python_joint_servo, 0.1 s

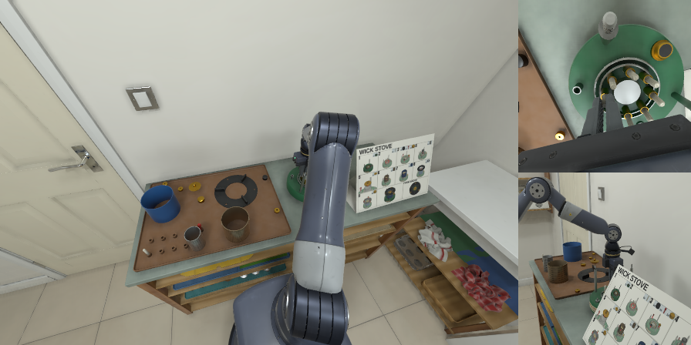R joints 26 55 62 0 64 -25, 569 -245 108, -1 0 -100, -1 -100 0, 8. Torso joints 519. Base. Head -16 45. Camera 19 130 747, 68 -19 -71, -27 -96 0
arm.servo_j([0.446, 0.952, 1.087, -0.005, 1.108, -0.437])
arm.gripper.move(0.008)
torso.move(0.519)
base.move(0.000, 0.000, 0.000)
head.move(-0.274, 0.790)

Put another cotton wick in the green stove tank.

arm.gripper.move(0.023)
